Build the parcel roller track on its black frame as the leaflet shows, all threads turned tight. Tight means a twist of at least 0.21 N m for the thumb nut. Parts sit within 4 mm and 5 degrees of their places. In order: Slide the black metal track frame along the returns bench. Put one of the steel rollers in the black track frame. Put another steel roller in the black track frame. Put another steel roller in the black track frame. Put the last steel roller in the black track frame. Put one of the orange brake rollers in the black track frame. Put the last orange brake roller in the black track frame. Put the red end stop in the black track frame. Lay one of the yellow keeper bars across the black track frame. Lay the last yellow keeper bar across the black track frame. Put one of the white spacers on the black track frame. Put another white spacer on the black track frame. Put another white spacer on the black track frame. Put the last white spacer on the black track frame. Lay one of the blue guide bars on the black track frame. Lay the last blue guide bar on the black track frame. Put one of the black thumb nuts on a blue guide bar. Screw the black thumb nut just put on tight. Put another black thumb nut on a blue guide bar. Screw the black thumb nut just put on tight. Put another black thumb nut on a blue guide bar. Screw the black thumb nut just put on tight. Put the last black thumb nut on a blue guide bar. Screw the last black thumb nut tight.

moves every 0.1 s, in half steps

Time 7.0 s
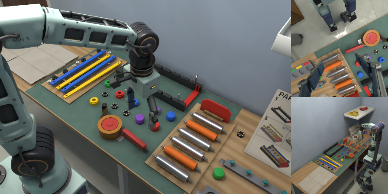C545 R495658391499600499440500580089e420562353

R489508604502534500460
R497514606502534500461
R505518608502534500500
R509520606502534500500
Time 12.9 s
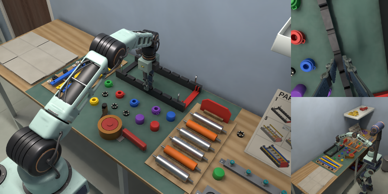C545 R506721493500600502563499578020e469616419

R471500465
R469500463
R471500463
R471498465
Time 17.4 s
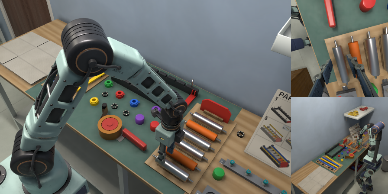C545 R519712385499600501563500578047e467575361

R498520502
R498532504500502500500
R498542504500504500500
R498542502
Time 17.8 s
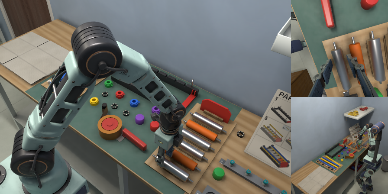C545 R519720386499600501565500576047e471578363

R500534500
R500522500
R500514500
hold
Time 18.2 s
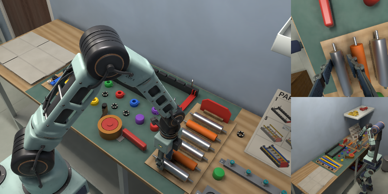C545 R519724386499600501565500576047e475581364

hold
R500500500500500498460
R500500500500500498460
R500500500500500500460
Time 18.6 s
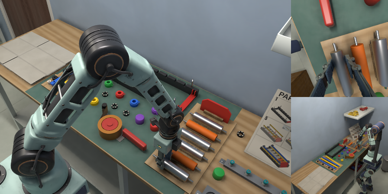C545 R519724386500600500565500576035e475581365

R502498502500500500463
hold
hold
hold
hold
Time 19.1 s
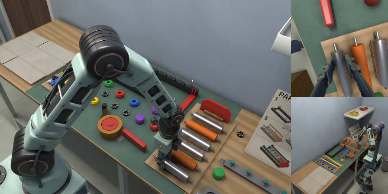C545 R519724386499600500565500576034e475581365

R502490502
R500478504
R496460508500496500500
R493442518500490500500
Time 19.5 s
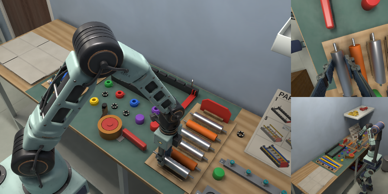C545 R518718387499600501563500577034e472578364

R489428534502482502500
R486422550502474504500
R482424563502470504500
R478434571502468502500
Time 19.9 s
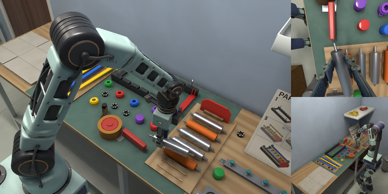C545 R515702399497600502547499588034e462573363

R476452583502466502500
R473472593504466502500
R471488599504466502500e515510522
R471496603504466502500
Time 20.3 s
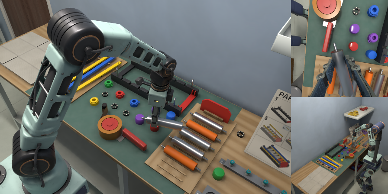C545 R509696419495600503523498597034e461573367

R471500605506466502500
R469500607506466502500
R469498603506468502500
R469498603506468500500
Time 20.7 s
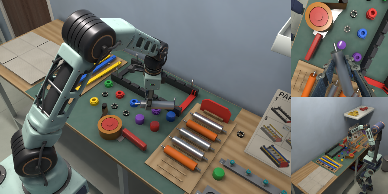C545 R503696442492600505497494600034e466578376

R469500607506466500500
R469500605506466500500
R469500605506468502500
R471500603508468500500
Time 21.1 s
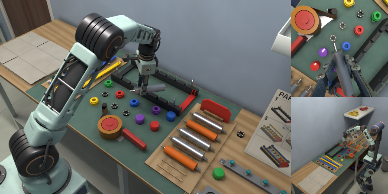C545 R496696465490599507473491596034e470585388

R469504605508466500500
R469508603508466500500e514554558
R469516603508468500500e512560560
R469522603508468500500
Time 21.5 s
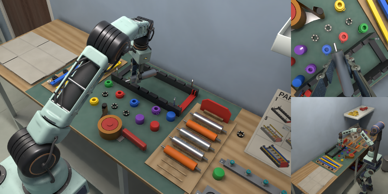C545 R490699488487599509449486585034e473597401

R469526601508468500500
R471528599508468498500
R473528595508468498500
R473530589508470498500
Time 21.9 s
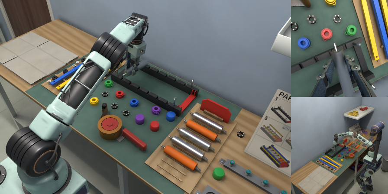C545 R483706509485598510430483569034e470615417

R480532569508478500500
R487530546506486500500
R497522524504494498500
R498516508
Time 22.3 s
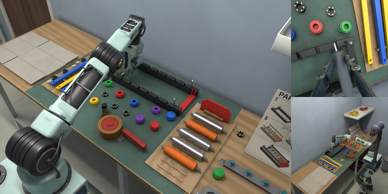C545 R481712517485598511424481562034e466630426

R500506502502500500500
hold
hold
hold
R500504500
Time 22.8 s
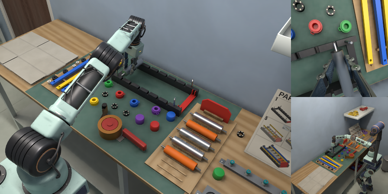C545 R481713517484598512424481562034e466630426

R498510500
R496516500
R496520500
R498520500
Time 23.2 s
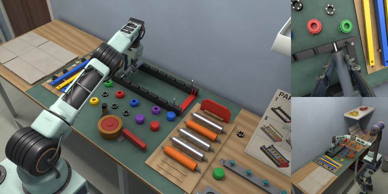C545 R480716517484598511424481562034e466631426

R500518502
R500514502
R500512500
R500510500
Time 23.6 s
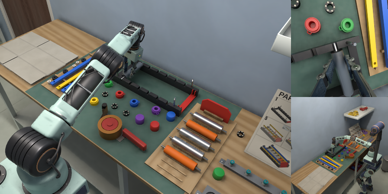C545 R480720517484598512424481562034e466633427

R500508500
hold
hold
hold
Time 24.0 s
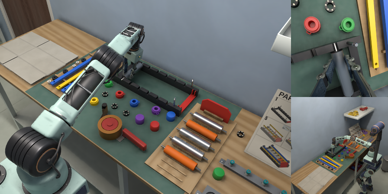C545 R480721517485598512424481562034e466633427

hold
R500500500500500500510
R500500500500500500509
hold
hold
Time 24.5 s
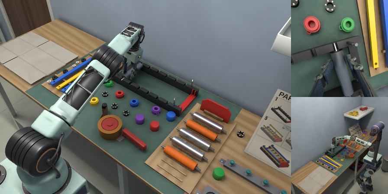C545 R480721517485598512424481562043e466633427

hold
hold
hold
hold
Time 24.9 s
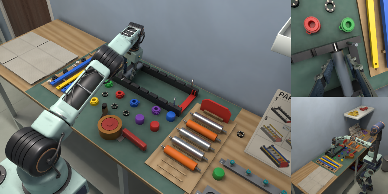C545 R480721517485598512424481562043e466633427

hold
hold
hold
hold
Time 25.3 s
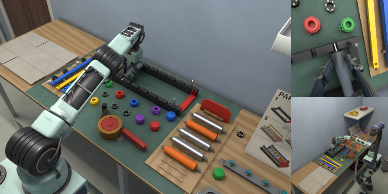C545 R480721517485598512424481562043e466633427

hold
R502490498
R504478496500502500504
R510458488500506500500
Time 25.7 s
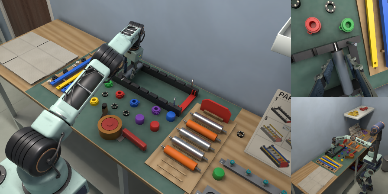C545 R481718517485598512424481562045e467631426

R513442478498510500500
R521424465496520500500
R527416455494528500500
R530420443492532502500e517432453
